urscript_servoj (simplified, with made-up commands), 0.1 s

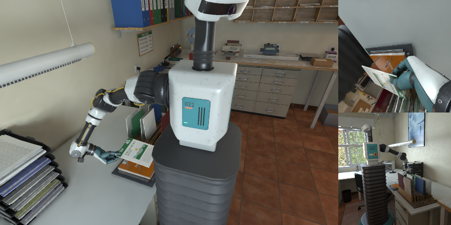R joints -44 60 66 107 -93 13, -82 -455 121, -53 85 5, 1 7 -100, 0, tips 16 39 124, 21 53 126, 4 51 124, -13 47 121, -26 53 107. Torso joints 439. Base. Camera 559 107 864, -80 -31 -51, -34 94 -4
servoj([-0.7601, 1.0554, 1.1517, 1.8709, -1.6149, 0.2258])
rq_move(255)
set_thumb([0.016, 0.039, 0.124])
set_index([0.021, 0.053, 0.126])
set_middle([0.004, 0.051, 0.124])
set_ring([-0.013, 0.047, 0.121])
set_little([-0.026, 0.053, 0.107])
set_torso([0.439])
set_base([0.000, 0.000, 0.0000])

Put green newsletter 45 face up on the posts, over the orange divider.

servoj([-0.7750, 1.0606, 1.1501, 1.9002, -1.5844, 0.1929])
set_thumb([0.016, 0.071, 0.106])
set_index([0.019, 0.030, 0.114])
set_middle([0.005, 0.046, 0.122])
set_ring([-0.012, 0.042, 0.119])
set_base([0.000, 0.000, 0.0001])
